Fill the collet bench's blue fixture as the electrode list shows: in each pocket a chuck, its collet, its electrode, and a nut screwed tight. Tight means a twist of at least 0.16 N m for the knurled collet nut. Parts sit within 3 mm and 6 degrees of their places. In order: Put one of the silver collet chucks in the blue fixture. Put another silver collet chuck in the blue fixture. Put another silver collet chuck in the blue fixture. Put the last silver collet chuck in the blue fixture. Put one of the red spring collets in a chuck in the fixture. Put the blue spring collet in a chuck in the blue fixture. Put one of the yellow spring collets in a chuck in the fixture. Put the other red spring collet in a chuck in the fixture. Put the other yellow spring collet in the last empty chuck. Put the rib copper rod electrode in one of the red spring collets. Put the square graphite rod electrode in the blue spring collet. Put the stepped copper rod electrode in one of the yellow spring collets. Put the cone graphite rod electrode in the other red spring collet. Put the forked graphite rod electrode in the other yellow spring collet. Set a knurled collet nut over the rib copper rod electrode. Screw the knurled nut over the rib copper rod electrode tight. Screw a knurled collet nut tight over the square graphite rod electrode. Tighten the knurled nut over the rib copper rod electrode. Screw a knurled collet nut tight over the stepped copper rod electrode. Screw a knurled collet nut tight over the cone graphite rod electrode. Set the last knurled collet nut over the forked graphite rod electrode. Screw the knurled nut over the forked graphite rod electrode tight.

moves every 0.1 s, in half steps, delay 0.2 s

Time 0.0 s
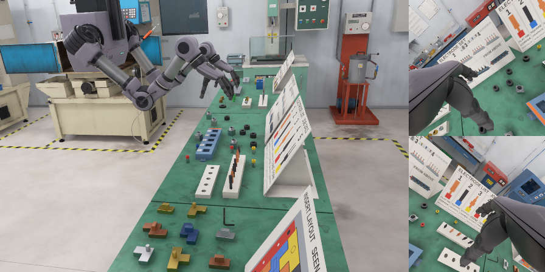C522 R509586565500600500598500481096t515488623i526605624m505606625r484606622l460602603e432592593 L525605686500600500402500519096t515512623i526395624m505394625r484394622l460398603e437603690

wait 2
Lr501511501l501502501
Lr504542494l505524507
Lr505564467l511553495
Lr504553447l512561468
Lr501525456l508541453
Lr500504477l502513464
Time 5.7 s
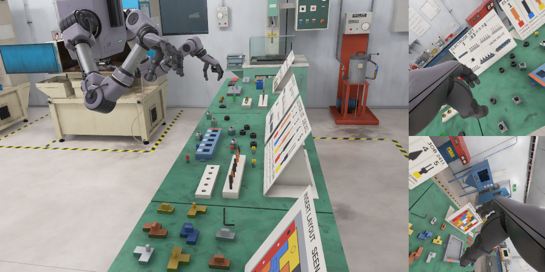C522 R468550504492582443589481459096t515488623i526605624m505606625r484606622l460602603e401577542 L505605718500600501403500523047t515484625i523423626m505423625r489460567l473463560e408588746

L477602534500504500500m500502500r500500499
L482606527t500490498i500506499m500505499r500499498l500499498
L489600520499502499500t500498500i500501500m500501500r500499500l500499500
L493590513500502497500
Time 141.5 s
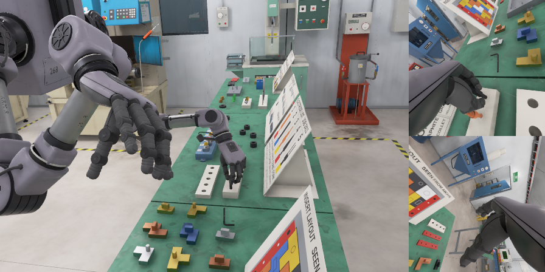C522 R475550346492582443589481459096t515488623i526605624m505606625r484606622l460602603e408577384 L517651512500600500451500587018t515471624i522439626m505437625r489460566l473463559e429596539

Lt500496500i499507499m500505500
Lt500496500i499506500m500505500
Lt500496500i500500499m500505500
Lt500501500i500499500m500505500
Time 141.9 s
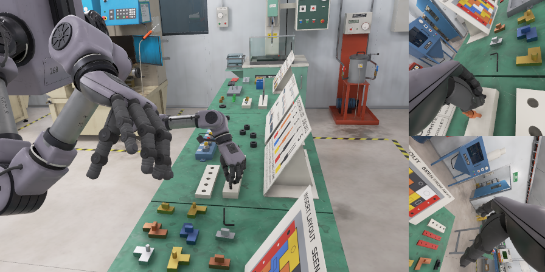C522 R475550346492582443589481459096t515488623i526605624m505606625r484606622l460602603e408577384 L517652512500600500451500587008t515467625i521445626m505443625r489460566l473463559e429596539

Lt500497499i500504499m500501500
Lt500492498i499508499m500501499r500500499l500500499
Lt501488496i499510497m500503497r500500497l500500497
hold
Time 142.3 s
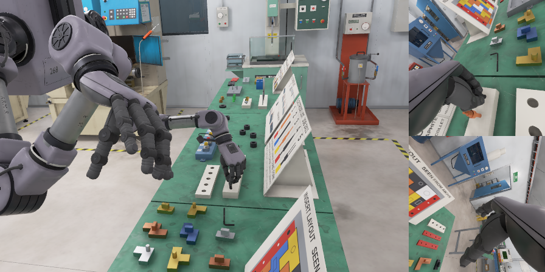C522 R475550346492582443589481459096t515488623i526605624m505606625r484606622l460602603e408577384 L517652512500600500451500587006t515466624i521445626m505447625r489460566l473463559e428596539

Lt502489497i499509497r500500497
Lt502489497i499510497m500502500r500500497l500500498
L500498500l500500498
L500484500t502489497i499511496r500500497l500500498
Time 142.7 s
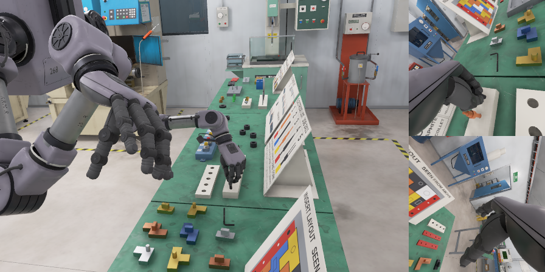C522 R475550346492582443589481459096t515488623i526605624m505606625r484606622l460602603e408577384 L517652512500600500451500587003t514464624i521445627m505448624r489460562l473463556e428596539

L501466501t502488496r500499497l500499498
L500444503500498500500l500499498
L501424507t503487496r500499497l500499498
L504408518500496500500t503487496i499511496r500499498l500499498
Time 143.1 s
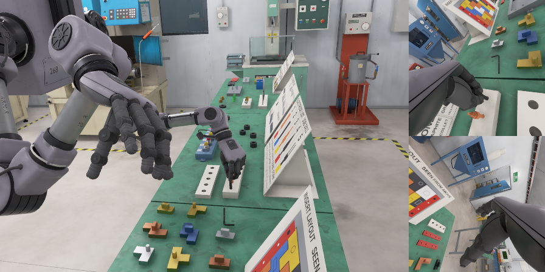C522 R475550346492582443589481459096t515488623i526605624m505606625r484606622l460602603e408577384 L518645512500600500450500587003t514464624i521445626m505449624r488459558l473462554e428596539

L508400534500492500500t503486495i499513495m500502498
L511404551500492500500m500502499r500499499l500499499
L513414564500492500500l500499499
L513422578499492501500
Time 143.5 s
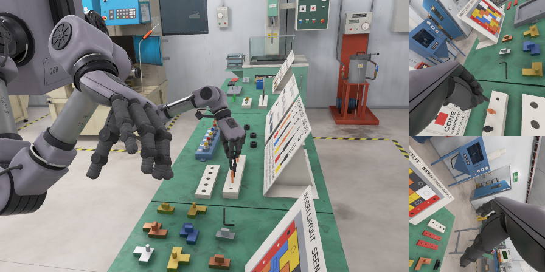C522 R475550346492582443589481459096t515488623i526605624m505606625r484606622l460602603e408577384 L519625519501600500447501584002t514464624i521445627m505449624r488458556l473461552e430596544

L514432585500494503500
L514440593501492501500
L514450596500492500500
L510460600499492501500
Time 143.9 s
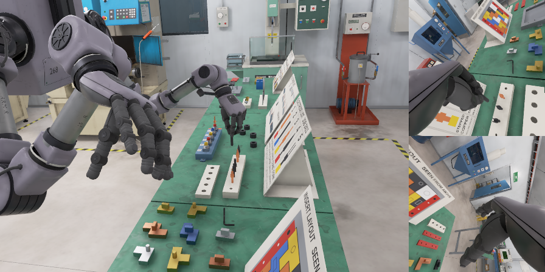C522 R475550346492582443589481459096t515488623i526605624m505606625r484606622l460602603e408577384 L522609537501600501442500581002t514464624i521445627m505449624r488457556l472460551e436591564

L510466603499492501500
L507472606500492500500
L503476607500494500500
L499482609500492500500t504486496i499514495m500501500
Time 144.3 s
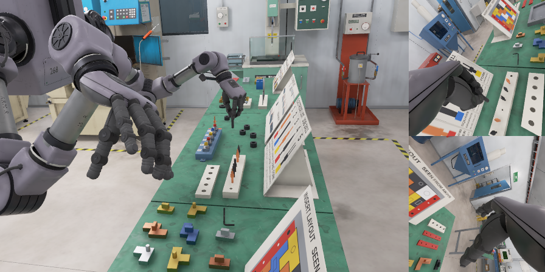C522 R475550346492582443589481460096t515488623i526605624m505606625r484606622l460602603e408577384 L524601559500600500437500578002t514464624i521445627m505449624r488457556l472460551e435580590

L494486610499492499500
L489492610499492499500
L486496607500492500500
L482502606500492500500
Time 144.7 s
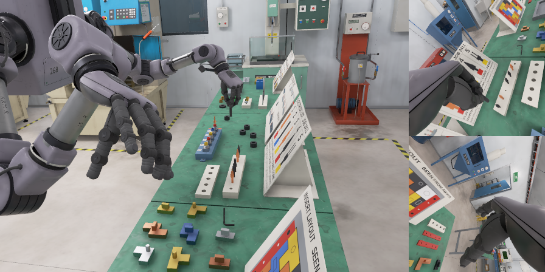C522 R475550346492582443589481460096t515488623i526605624m505606625r484606622l460602603e408577384 L523598583500600500433500574002t515464624i521445627m505449624r488457556l472460551e428561612

L476508606500492500500
L472514607500492500500
L470518603500492500500
L469524599500492500500
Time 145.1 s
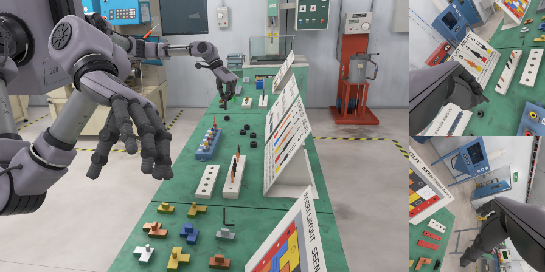C522 R475550346492582443589481460096t515488623i526605624m505606625r484606622l460602603e408577384 L518600606500600500428500570002t515464624i521445627m505449624r488457556l472460551e422539625

L466530599500492500500
L465540595500494500500
L466550588500494500500
L469560574500492500500
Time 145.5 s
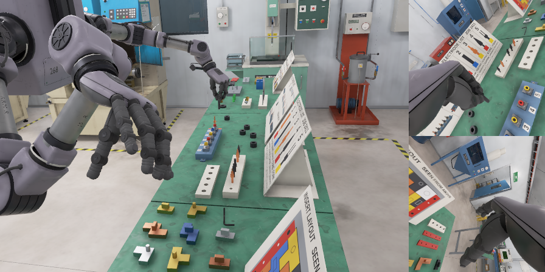C522 R475550346492582443589481459096t515488623i526605624m505606625r484606622l460602603e408577384 L511606628501600500425501566002t515464624i521445627m505449624r488457556l472460551e421528628

L472566562501492501500
L480564542501492501500
L490558524501492501500i499515494m500500499
L496542510501494501500
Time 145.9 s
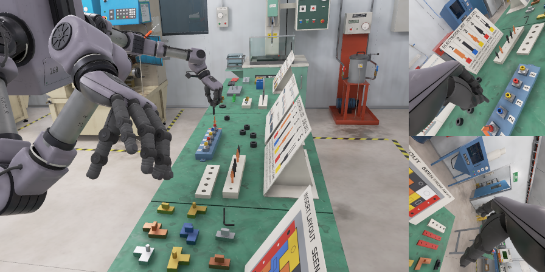C522 R475550346492582443589481459096t515488623i526605624m505606625r484606622l460602603e408577384 L505620641501600500421501561002t515464624i521445627m505449624r488457556l472460551e420542625

L500526503500496500500
L500514503
L501506501m500500501
L500504500503498500500
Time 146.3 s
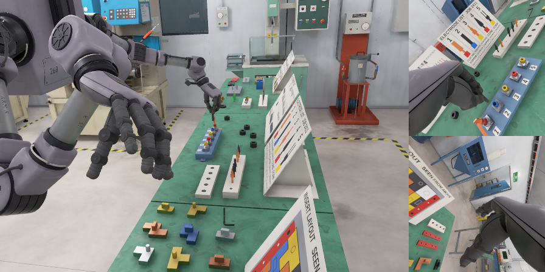C522 R475550346492582443589481459096t515488623i526605624m505606625r484606622l460602603e408577384 L505626642500600499419501559002t515464624i521445627m505449624r488457556l472460551e421548622

hold
L500500500500500500500
hold
hold
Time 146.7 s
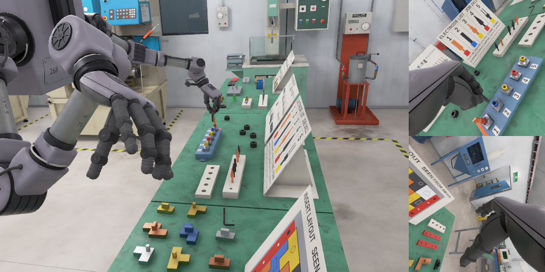C522 R475550346492582443589481459096t515488623i526605624m505606625r484606622l460602603e408577384 L505627642500600500419500558002t515464624i521445627m505448625r488457556l472460551e421548622

hold
hold
R500506500e500506500 L500498500e499498504
R500516500e500516500 Le496498510
R500524500e500524500 Le493496513
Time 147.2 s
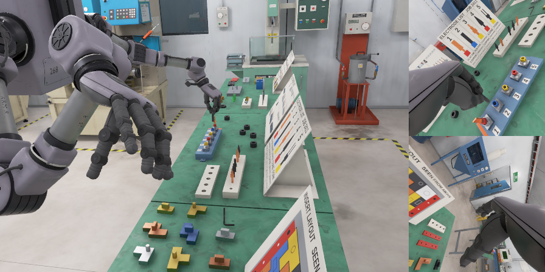C522 R475550346492582443589481459096t515488623i526605624m505606625r484606622l460602603e408578384 L505627642500600500419500558002t515464624i521445627m505448625r488457556l472460551e421548622

R500526500e500526500 Le494496514
R500522500e501522499 L500500500e496498510
R500514500e500516500 Le499500507
hold
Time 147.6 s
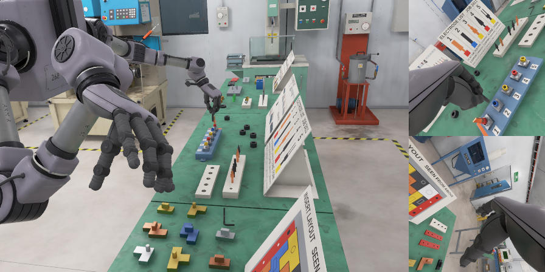C522 R475556346491582443589481459096t515488623i526605624m505606625r484606622l460602603e408583384 L505627643500600500419500558002t515464624i521445627m505448625r488457556l472460551e420548625

hold
hold
hold
L496512501493500496500
L492524503486500492500
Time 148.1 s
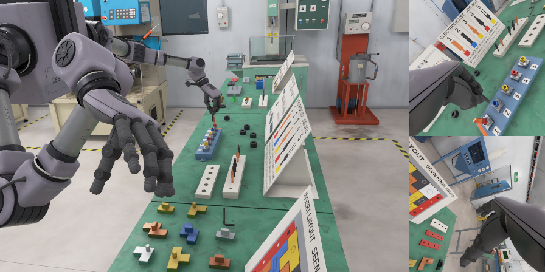C522 R475556346492582443589481459096t515488623i526605624m505606625r484606622l460602603e408583384 L505627642500600500419500558002t515464624i521445627m505448625r488457556l472460551e420548625

L493530501489500494500
L497532500
L501528499
L501520499
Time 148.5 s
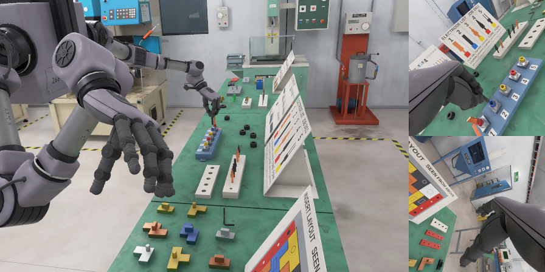C522 R475556346492582443589481459096t515488623i526605624m505606625r484606622l460602603e408583384 L504632643504600493419507558002t515464624i521445627m505448625r488457556l472460551e422554622

L500514500
L499510501
L500508500
L500508500
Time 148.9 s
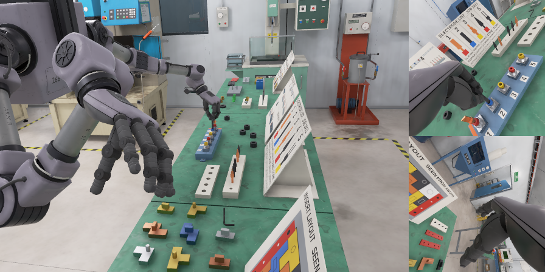C522 R475556346492582443589481459096t515488623i526605624m505606625r484606622l460602603e408583384 L504636642504600493419507558002t515464624i521445627m505448625r488457556l472460551e423558620

hold
hold
hold
L500506500
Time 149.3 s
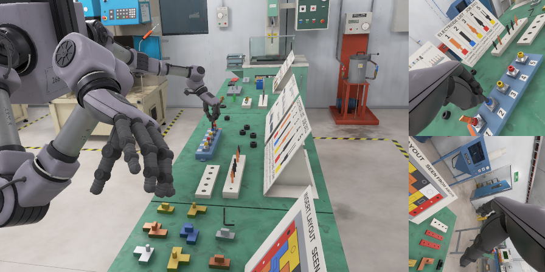C522 R475556346492582443589481459096t515488623i526605624m505606625r484606622l460602603e408583384 L504637642504600493419507558002t515464624i521445627m505448625r488457556l472460551e423559620

L500514500
L500522500t504487496
L500526500
L500526500
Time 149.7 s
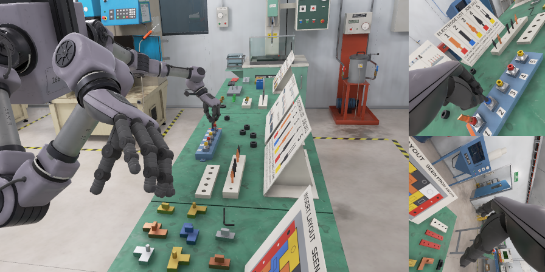C522 R475556346491582443589481459096t515488623i526605624m505606625r484606622l460602603e408583384 L503640642504600493419507558002t515464624i521445627m505448625r488457556l472460551e425561618

L501522499
L500514500
L500508500
L500504500
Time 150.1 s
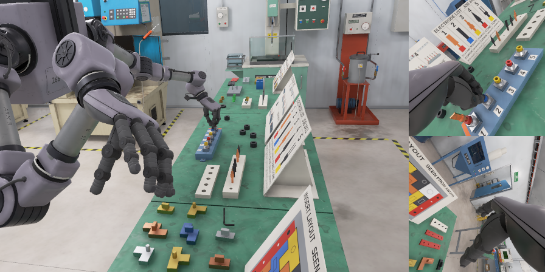C522 R475556346492582443589481459096t515488623i526605624m505606625r484606622l460602603e408583384 L504644642504600493419507558002t515464624i521445627m505449625r488457556l472460551e429564615

L500504500
hold
hold
L499502499500498500500t503490497i499511496
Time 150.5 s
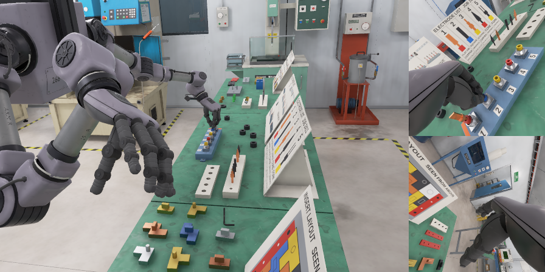C522 R475556346492582443589481459096t515488623i526605624m505606625r484606622l460602603e408583384 L504644643504600493419507558002t515464624i521445627m505449625r488457556l472460551e429564615

Lt501497499i500504499
L499502499500498500500t500501500i500499500
Lm500499500
Lt500501500i500499500m500498500
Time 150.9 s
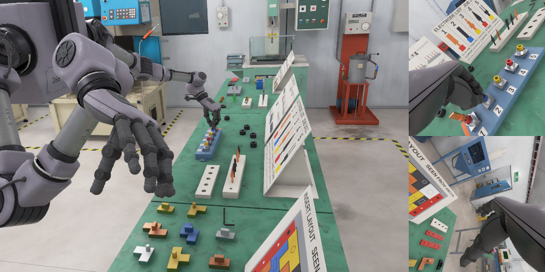C522 R475556346492582443589481459096t515488623i526605624m505606625r484606622l460602603e408583384 L504644642504600493418507557004t515465624i521444627m505448625r488457556l472460551e428564615

hold
Lt500503500i500497500m500496500
Lt500507499i501492498m500491500r500501503l500501502
Lt500509500i501489499m500488501r500502506l500501504
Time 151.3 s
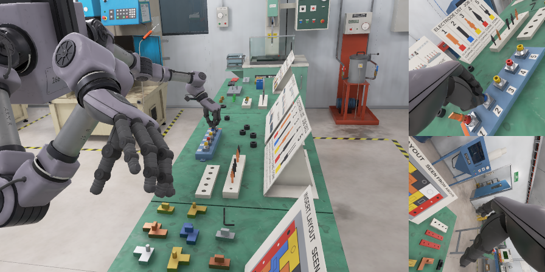C522 R475556346492582443589481459096t515488623i526605624m505606625r484606622l460602603e408583384 L504645642504600493418507557007t515467625i521443627m505446625r488457556l472460551e428564615

Lt500510500i501488499m500487501r500502508l500501504
L500498500i501493500l500501505
L499484501t500502500r500501504l500501504
L500466503t500499500l500501504
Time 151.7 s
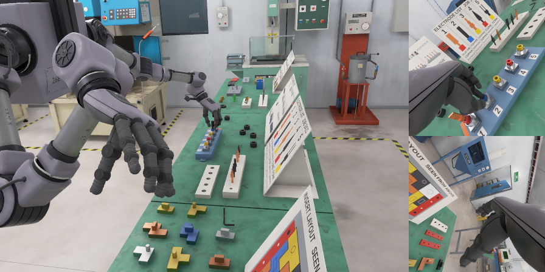C522 R475556346492582443589481459096t515488623i526605624m505606625r484606622l460602603e408583384 L504645642504600493418507557031t515477624i522430626m505432626r489460563l473462555e428564615

L501444501i500501500r500500502
L506428492
L517422466500498500500
L528426438
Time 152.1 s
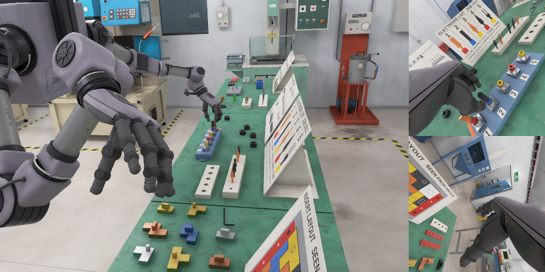C522 R475556346492582443589481460096t515488623i526605624m505606625r484606622l460602603e408583384 L504634642504600494418507557030t515476624i522431626m505431626r489460566l473462559e421555622

L535442417
L540458409501500501500
L541468402501498501500
L541474400
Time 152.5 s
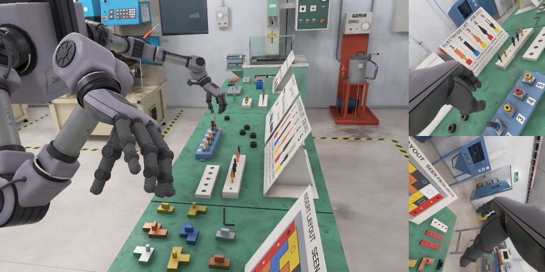C522 R475556346491582443589481459096t515488623i526605624m505606625r484606622l460602603e408583384 L511621626503600495418505556030t515476624i522431626m505431626r489460566l473462559e419541627

L538482400
L537488395500498500500
L531492395501498501500
L527494394
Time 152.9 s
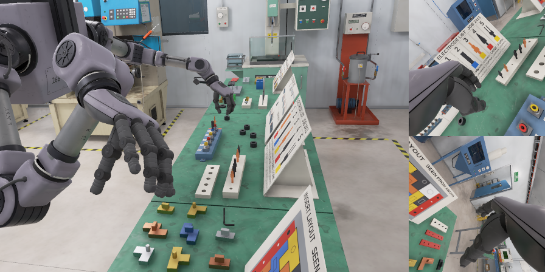C522 R475556346491582443589481459096t515488623i526605624m505606625r484606622l460602603e408583384 L519616604503600495417505555030t515476624i522431626m505431626r489460566l473462559e419554623

L523496393
L518500391503498500500
L511506390
L507510388
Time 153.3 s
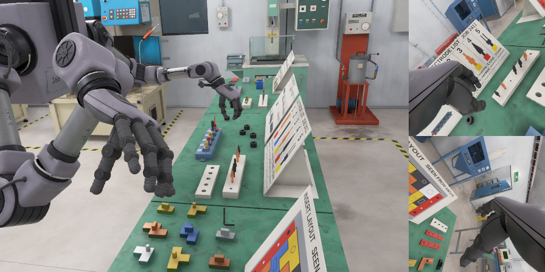C522 R475556346491582443589481459096t515488623i526605624m505606625r484606622l460602603e408583384 L524615581502600496416504555030t515476624i522431626m505431626r489460566l473462559e424576608

L500514390501498501500
L496516391
L493522394
L490528397501500501500
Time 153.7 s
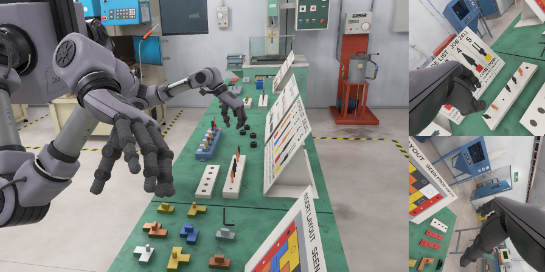C522 R475556346491582443589481459096t515488623i526605624m505606625r484606622l460602603e408583384 L524618557502600497415503553030t515476624i522431626m505431626r489460566l473462559e427593583

L486534398
L484542400501498501500
L486550412503498500500
L489554426
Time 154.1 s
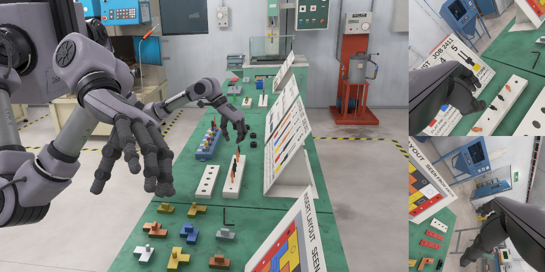C522 R475556345491582443589481459096t515488623i526605624m505606625r484606622l460602603e408583384 L522625535501600498415502553030t515476624i522431626m505431626r489460566l473462559e426603555

L490556448501500501500
L493552467501498501500
L497540486
L497528494
